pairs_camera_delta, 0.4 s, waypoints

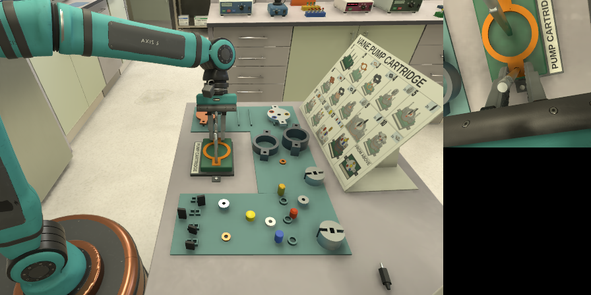R -13 -35 772, 1 97 26, -100 0 1, 22. Camera 496, -1 -78 -63

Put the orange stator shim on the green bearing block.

position x=+0 y=+0 z=+0 rotation rx=+0.8 ry=+0.2 rz=-0.1 grip=+15
